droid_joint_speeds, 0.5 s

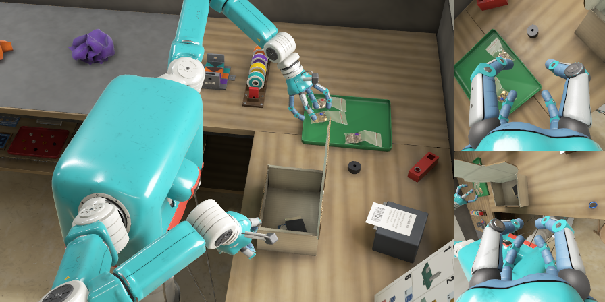R joints 115 96 -84 129 -44 62 9, 337 -205 314, 13 57 -81, -67 -55 -49, 30, tips 0 -22 123, 22 0 123, 0 21 123, -22 0 123. L joints 75 122 -91 132 -87 30 -52, 377 447 133, 56 -20 -80, 9 -95 30, 70, tips 0 41 123, 41 0 123, 0 -42 123, -41 0 123. Torso joints 419. Base. Camera 570 -1098 1454, -21 69 -69, 96 27 -1

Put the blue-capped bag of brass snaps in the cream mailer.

[0.00, 0.00, 0.00, 0.00, 0.00, 0.00, 0.00, 0.77, 0.000, 0.000, 0.000, 0.000, 0.000, 0.000, 0.000, 0.000, 0.000, 0.000, 0.000, 0.000, -0.10, -0.02, 0.04, -0.14, -0.27, 0.13, 0.79, 0.45, 0.000, 0.000, 0.000, 0.000, 0.000, 0.000, 0.000, 0.000, 0.000, 0.000, 0.000, 0.000, 0.000, 0.000, 0.000, 0.000]
